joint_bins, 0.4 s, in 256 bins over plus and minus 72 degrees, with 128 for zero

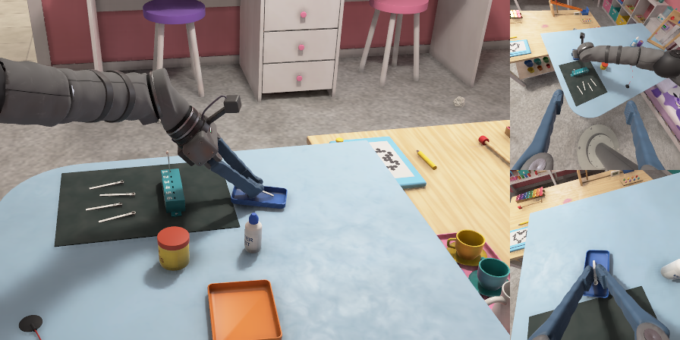R joints 71 11 -99 45 55 -58 -86, 812 -170 25, 65 -20 -74, -29 -96 0, 3. L joints 88 50 -69 139 -127 83 27, 428 47 360, 42 -54 -73, -70 -70 11, 124. Camera 440 -1063 656, 33 79 -52, 93 -37 2

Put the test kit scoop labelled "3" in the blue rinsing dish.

128 128 128 129 128 128 128 0 128 128 128 128 128 128 128 255
